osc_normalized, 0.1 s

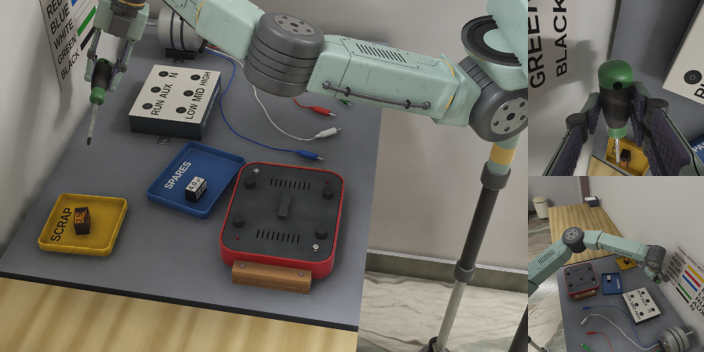R 860 -219 128, 39 15 -91, -92 4 -39, 32. Base. Camera 659 885 886, -6 -73 -68, -100 8 0

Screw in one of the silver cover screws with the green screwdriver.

[0.011, 0.129, 0.056, -0.105, -0.086, 0.196, 0.99, 0.000, 0.000, 0.000]
